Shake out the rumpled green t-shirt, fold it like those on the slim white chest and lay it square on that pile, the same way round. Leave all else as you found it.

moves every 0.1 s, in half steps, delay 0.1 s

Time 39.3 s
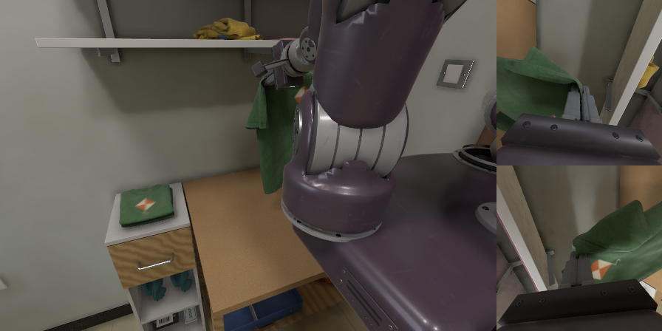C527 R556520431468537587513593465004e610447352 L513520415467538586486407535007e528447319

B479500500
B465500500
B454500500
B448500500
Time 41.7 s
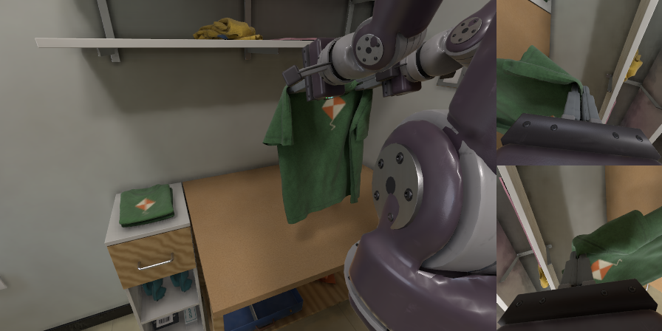C527 R567520401468537587513593465004e621447321 L524520384467538587486407535007e539447289

hold
hold
R477552561 L477552561
R458596612 L458598612
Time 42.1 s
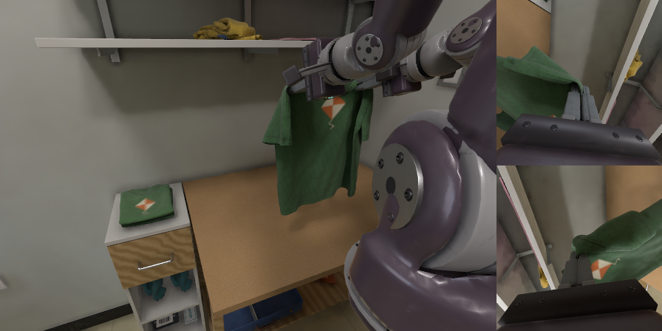C527 R566524405468537587513593465004e616449327 L523523389467537587487407535007e539449297

R468580591 L464582591
R492522529 L490522529500502500500
R519436449 L521436449
R535384401 L537384402
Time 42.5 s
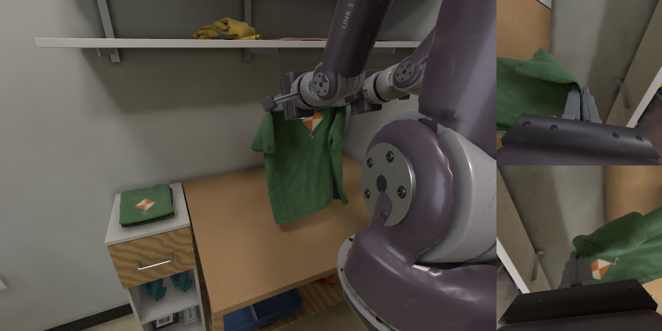C527 R562529414468538587513593465004e611452332 L519529398467538586486408536007e539451304

R528414424500498500500 L529414422
R504482489e523494480 L504480489e500484498
R471562580 L470562582
R452612631 L451612633
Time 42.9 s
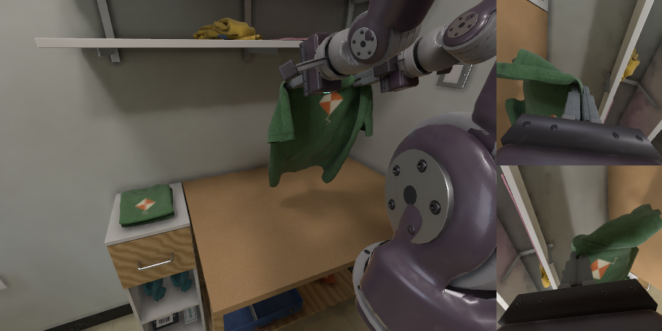C527 R564523409467537587514593465004e615451328 L521522392467537587487407535007e539448302

R466586595e421540602 L464588595e489542598
R492520521502500502500 L492522521
R515438456 L518440455
R525394430 L527396430
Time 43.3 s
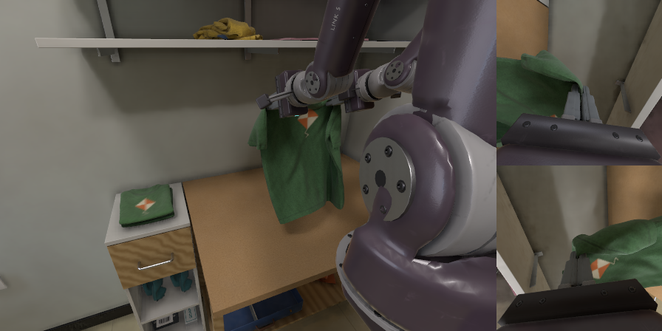C527 R560530420467538587513593465004e608453337 L517530404467538587487407535007e538452310

R518426455 L518424455
R503478495 L503476495
hold
hold
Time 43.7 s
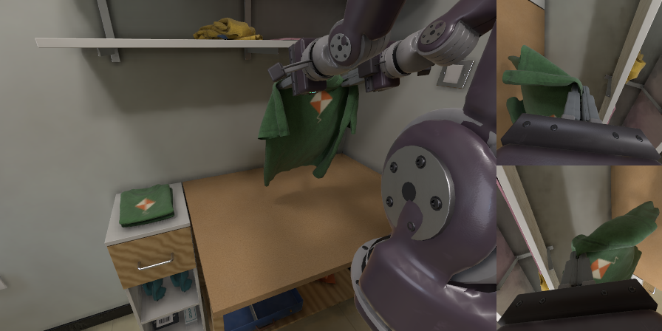C527 R563520414467537587513593465004e614448329 L519520398467538587487407535007e539448301

hold
hold
hold
hold
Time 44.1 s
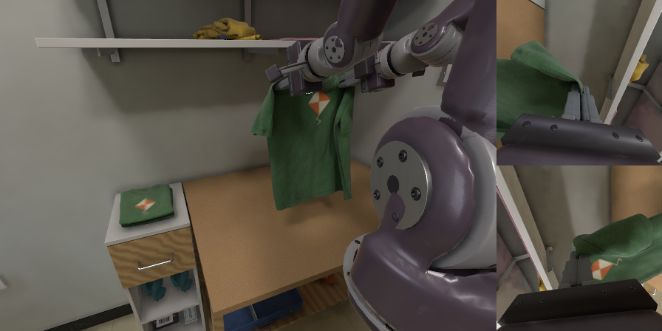C527 R563520414467537587513593465004e614448329 L519520398467537587487407535007e539448301

hold
hold
hold
hold
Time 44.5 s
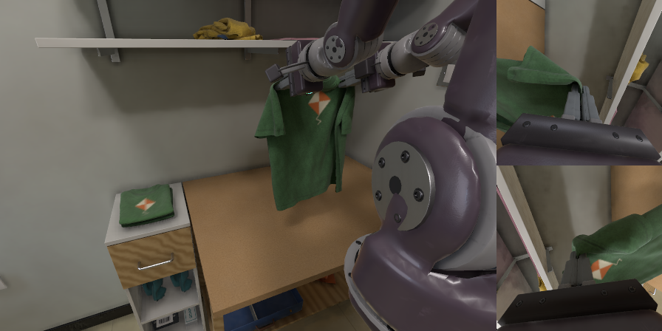C527 R562520414467538587513593465004e614448330 L519520398467538587487407535007e539448301

R501496496
R501496496
hold
hold
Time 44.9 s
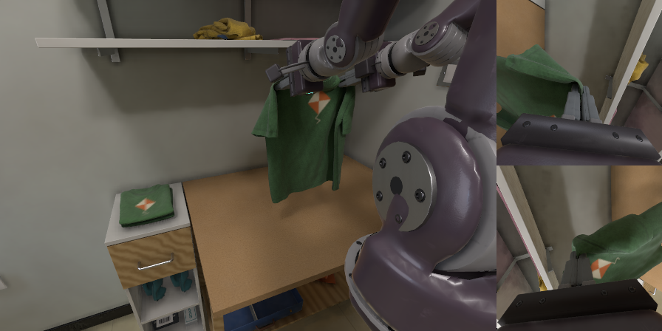C527 R562520414467538587513593465004e614448329 L519520398467538587487407535007e539448301

hold
hold
hold
hold
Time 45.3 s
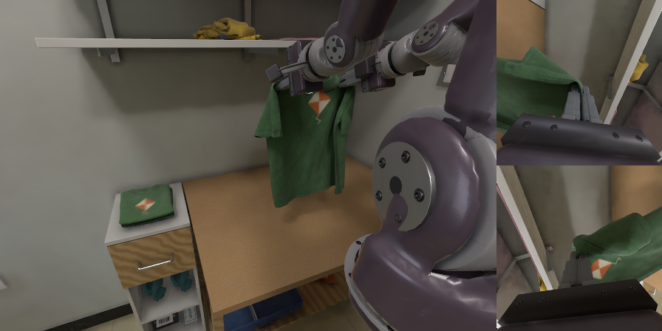C527 R562520414467538587513593465004e614448329 L519520398467538587487407535007e539448301

hold
hold
hold
hold
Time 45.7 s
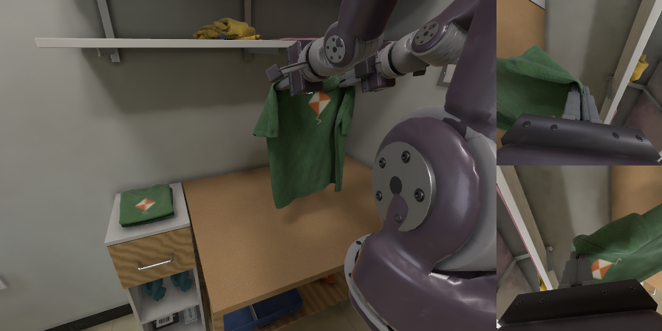C527 R562520414467538587513593465004e614448329 L519520398467538587487407535007e539448301

hold
hold
hold
hold
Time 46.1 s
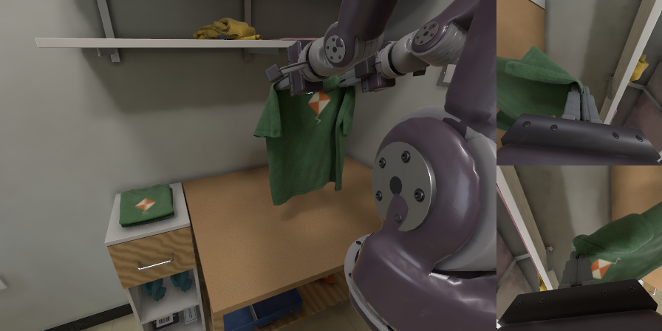C527 R562520414467538587513593465004e614448329 L519520398467538587487407535007e539448301

hold
hold
hold
hold
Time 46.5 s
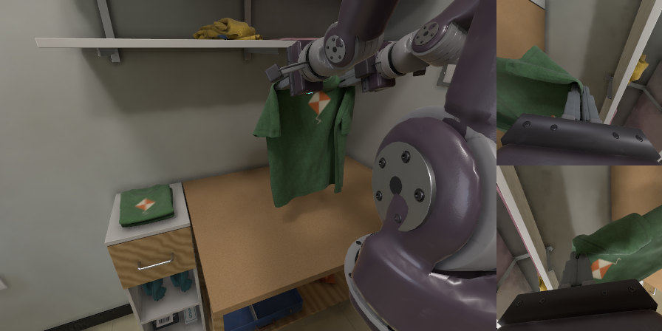C527 R562520414467538587513593465004e614448329 L519520398467538587487407535007e539448301

hold
hold
hold
hold
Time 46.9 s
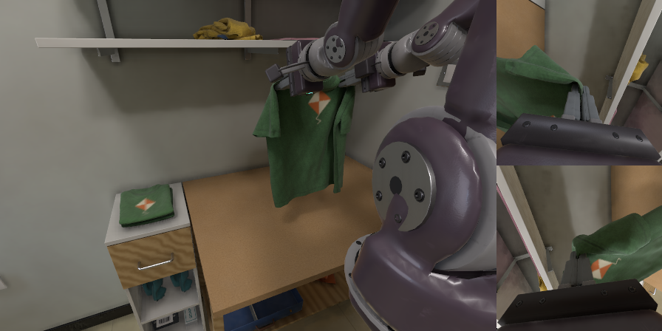C527 R562520414467538587513593465004e614448329 L519520398467538587487407535007e539448301

hold
hold
hold
hold
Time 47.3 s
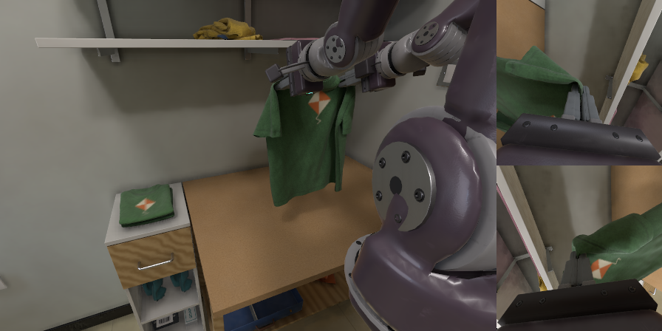C527 R562520414467538587513593465004e614448329 L519520398467538587487407535007e539448301

hold
hold
hold
R496502509e500514502 L496502509e500514502
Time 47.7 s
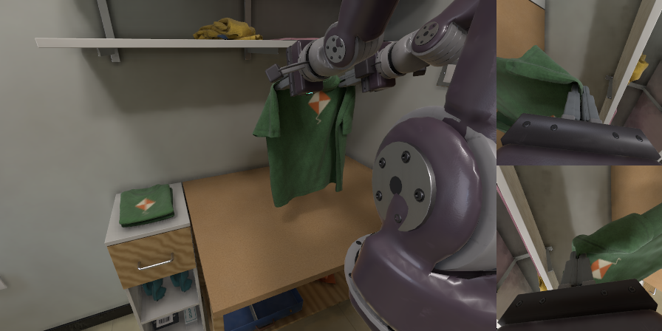C527 R562520414467538587513593465004e614448329 L519520398467538587487407535007e539448301

R491508525502500500500 L491506525502500500500e498518518
R485512542 L485512540e496518540
R481516553504500501500 L481514553504500501500e492516558
R480518557 L478518557503500503500
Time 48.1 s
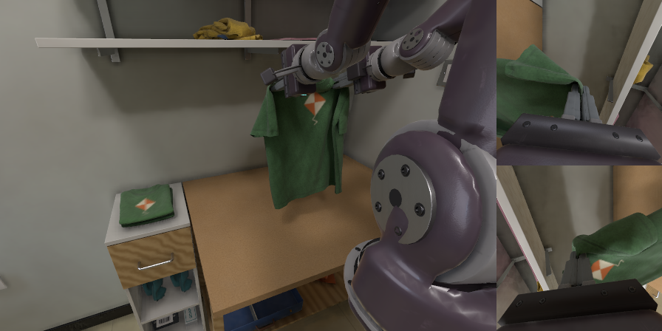C527 R559523422467536587513593466004e610453335 L516523407467536587487407534007e537452309

R480516557503500503500 L478518557503500503500
R480516555505500503500 L479516553506500501500
R481514553 L481514553
R481514553504500501500 L481512553503500503500
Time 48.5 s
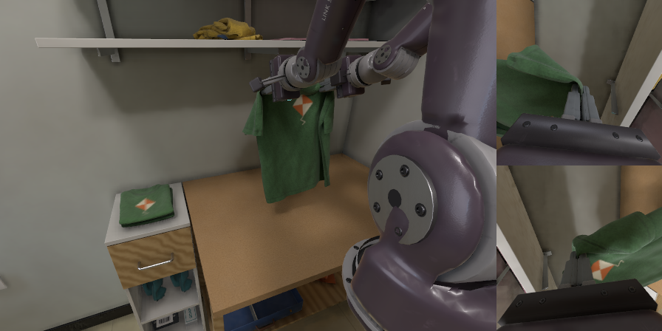C527 R554527436467534588512594468004e604459346 L511527420467534588488406532007e535457321

R480514555505500503500 L480512555503500503500
R478514557 L478514555504500501500
R478512555504500501500 L478512555504500501500
R480510555 L478510555504500501500
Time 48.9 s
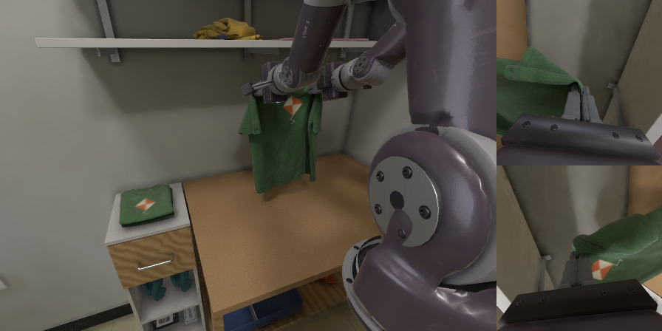C527 R549530449466532589511595471004e599466355 L506530433466532589489405530007e532464331

R480510555 L480510555
R480510555503500503500 L480510555504500501500
R480510555 L478508555
R478510557 L478510555
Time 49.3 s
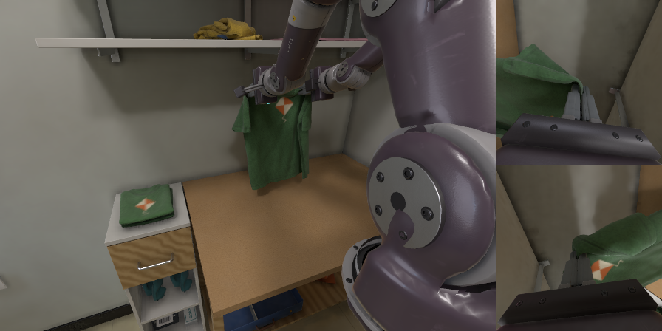C527 R545533460466530589511595472004e596472362 L502533444466530589489405528007e530470338

R478508557 L478508555502500502500
R478508555504500501500 L478508555
R480508555 L480508557504500501500
R480506557 L480506557
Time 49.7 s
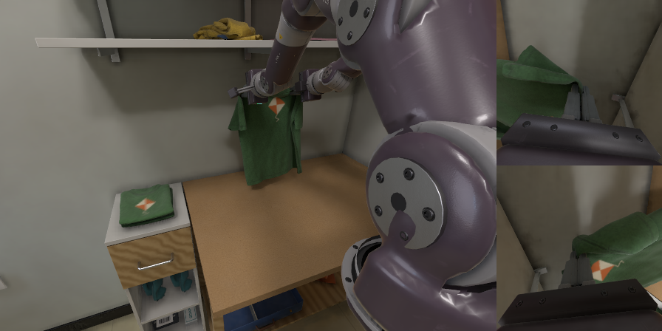C527 R539536475466529590511596473004e591484372 L496535459466529590490404527007e526482349

R480506555 L479506553
R483504543503500503500 L483504541
R486500530 L490502529
R493496513 L495498513
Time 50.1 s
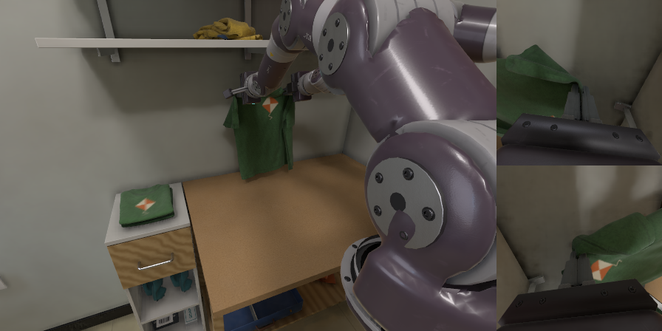C527 R535537485466528590510596474004e589494378 L492537469466529590490404527007e524491354

hold
L503496497502500500500
hold
hold
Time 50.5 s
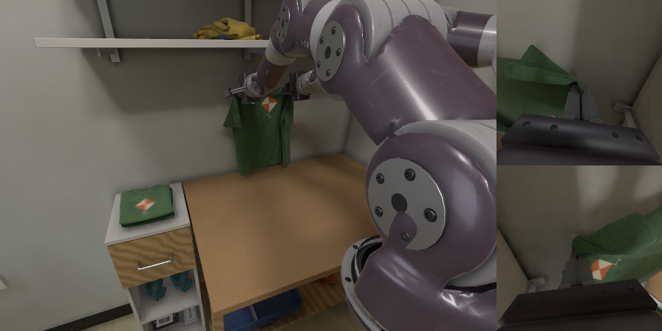C527 R535537485466528590510596474004e589495378 L492537469466528590490404526007e524492355

hold
hold
hold
L501496494
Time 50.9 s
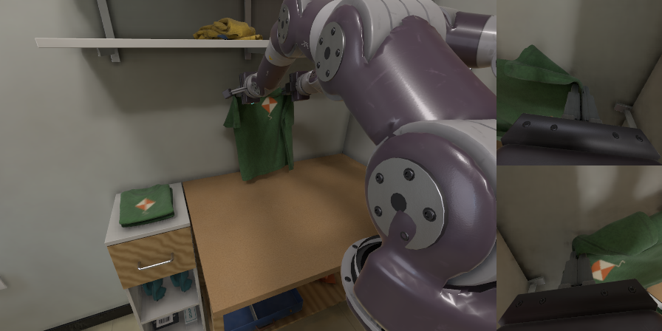C527 R535537486466528590510596474004e589495378 L492537470466528590490404526007e524492355

hold
hold
hold
hold
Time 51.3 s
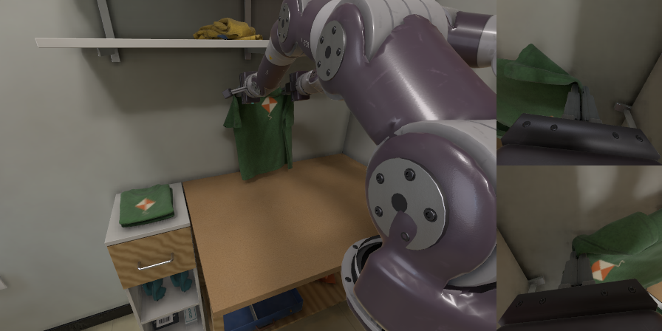C527 R535537486466528590510596474004e589495378 L492537469466528590490404526007e524492355

hold
R506510493498500500500 L502510490498500500500
R507526487495500497500 L503526484494500499500
R511540478493500496500 L507540479492500498500
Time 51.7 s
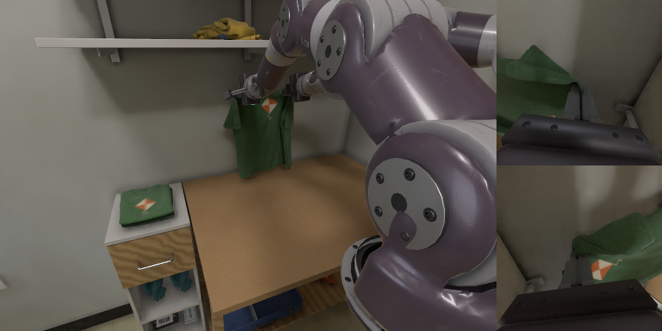C527 R536540485466530589511595472004e589495378 L493540468466530589490405528007e524492355

R514550470491500496500 L510550473490500498500
R516554464489500496500 L513554466489500496500
R516550463487500495500 L514552462487500495500
R517548459487500495500 L515550458487500495500
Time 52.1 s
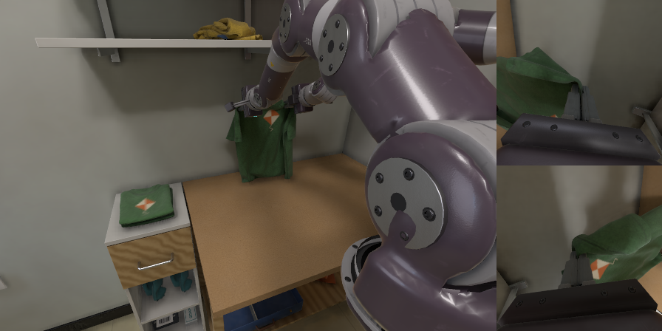C527 R538552478467538586514592464004e589494377 L495551462467538587487407536007e525492354

R520550455487500495500 L516550454487500495500
R520546453487500495500 L516546454487498495500
R518544453485500495500 L516546452485498495500
R518544453487502495500e497490497 L516544452487500495500e502500498
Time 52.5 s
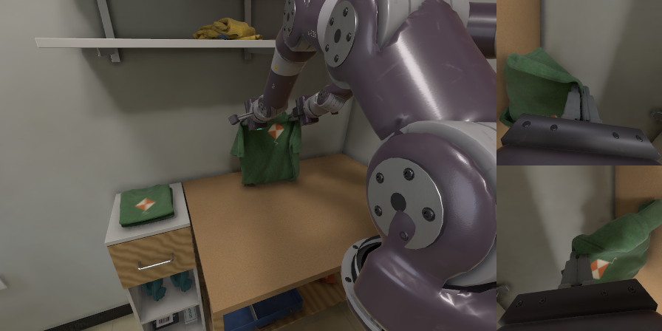C527 R542561470468547583517588456004e590492375 L498561453468546583484411543007e526490353

R520546453489502496500 L516544454487500495500
R520544455489500496500 L516544454489500496500
R520544455489500496500 L518544453489500496500
R520542453489500496500 L518544453489500496500
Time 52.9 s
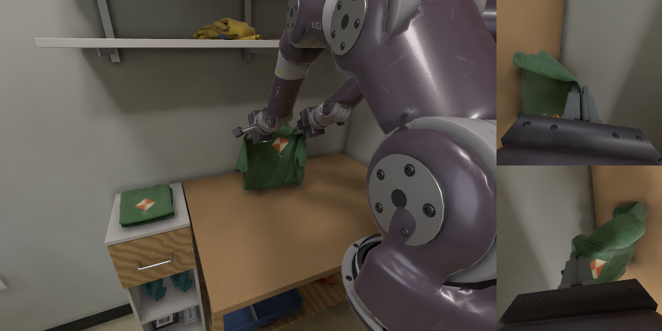C527 R545571460470555578520584449004e589491373 L502571444470555578481416551007e527489351

R519542451489500496500 L518542453489500496500
R518540453489500496500 L518542453489500496500
R518540453489500496500 L519542451491500496500
R519540451489500496500 L516540452491500496500
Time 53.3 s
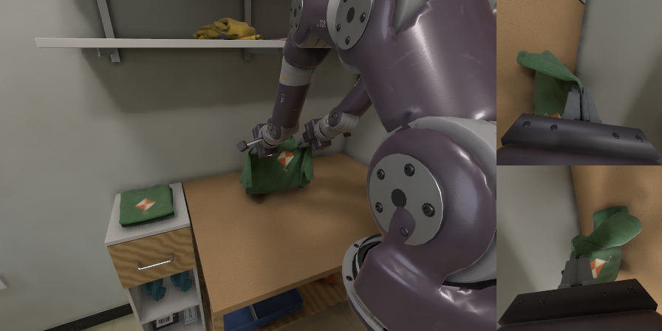C527 R550582449472563573522578441004e589491371 L506582432472563573478422559007e528489350

R521540451489500496500 L517540450489500496500
R521540451489502496500 L519540451489500496500
R521542451489502496500 L519542451488500498500
R518540453491500496500 L518540453490500498500
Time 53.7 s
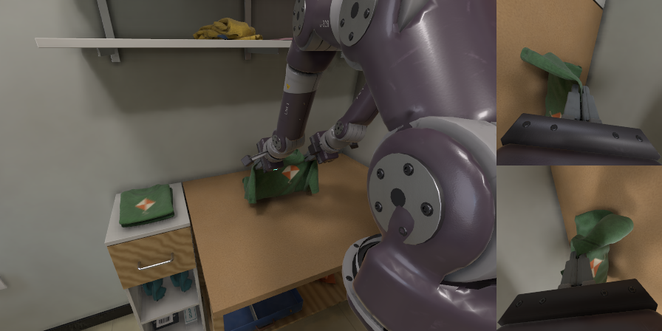C527 R554592438475569568524572435004e589492370 L510592422474569567476428565007e529491350

R518540453491500496500 L518540453493500496500
R519540451493500496500 L518540453493500496500
R519540451493500496500 L518540453493500496500
R521540451492500498500 L517540450493500496500
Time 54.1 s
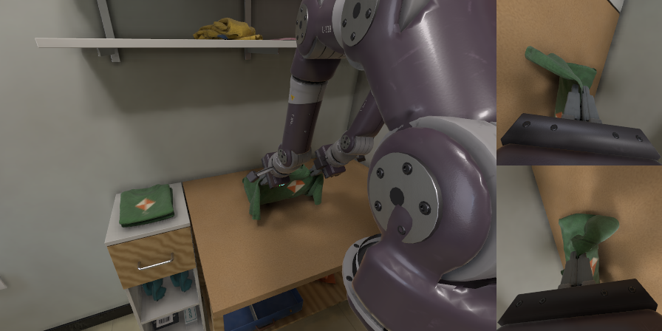C527 R557601428477574564526568431004e587495369 L514601412476573563474432569007e531494350

R521540451492500498500 L517540450492500498500
R520538453493500496500 L519540451492500498500
R518538453493500496500 L518538453493500496500
R515530460495500497500 L514530462495500497500
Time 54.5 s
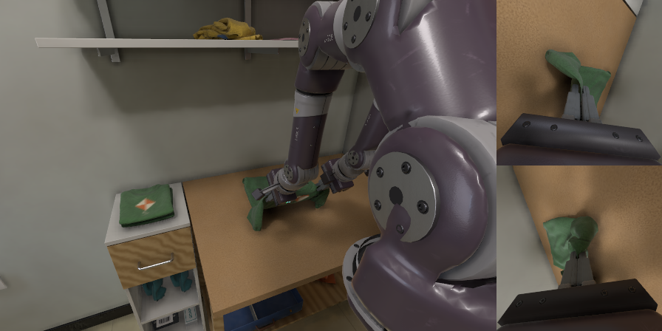C527 R561610418478577559527563428004e586499368 L518610401477577559473437572007e532498351

R512520472496500499500 L510520473496500499500
R507510485496500499500 L505510485
hold
hold
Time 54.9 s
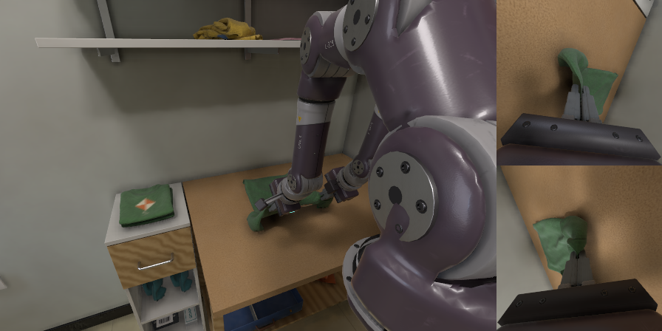C527 R563613414478579557528561426004e586500367 L519613398477579558473438574007e533500351

L500498498
hold
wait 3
R504506491 L504506491498500500500
R506514481498500500500 L508514481
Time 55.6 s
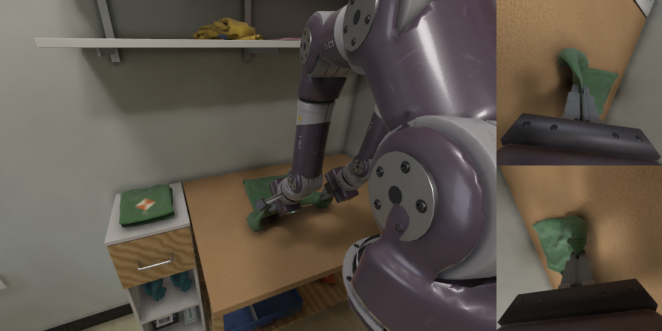C527 R563614414478579557528561426004e586501367 L519614397478579557472439574007e533500351

R510522471497500497500 L512522472497500497500
R512526464495500497500 L514528464495500497500
R513528460 L515528460
R515530460496500499500 L517528461497500497500
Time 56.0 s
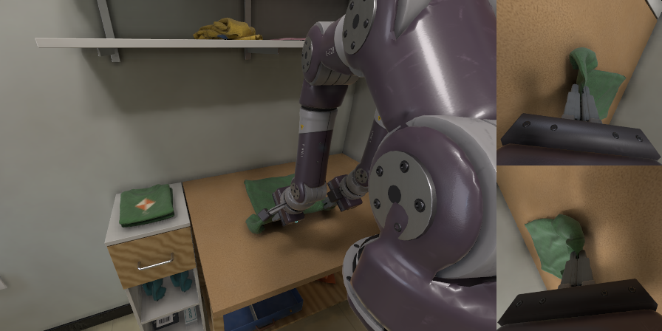C527 R565620407480581555529559424004e584505366 L522620390479581555471441576007e534504352

R515528460494500499500 L517528461495500497500
R515524458495500497500 L517524461495500497500
R517522457495500497500 L517522459494502499500
R517522457494500499500 L515522456494502499500
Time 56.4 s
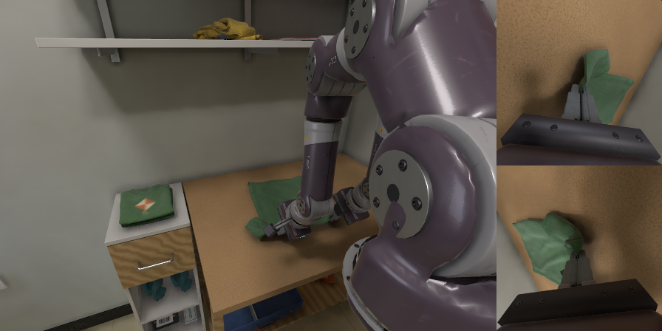C527 R568626398481583552530556422004e582509364 L526626382480583552471445578007e537508352

R515522456494500499500 L515522456495500497500
R517520457495500497500 L517520457
R517518457495500497500 L517518457496500499500
R517518457494500499500 L516518454494500499500
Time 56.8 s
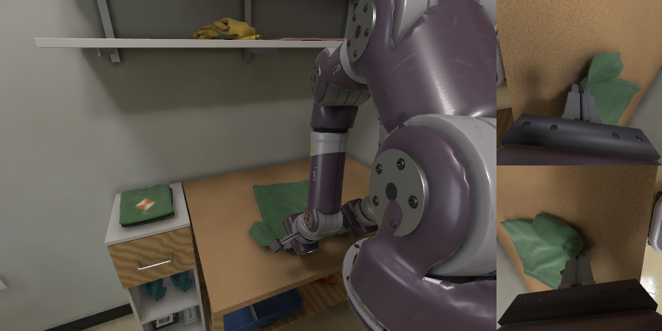C527 R571630390482585549530553421004e581511362 L529630374482585549470447580007e539512352

R516514463 L514514462
R510508473496500499500 L510508473497500497500
R508506483 L505504487
Re485506511 L501500496
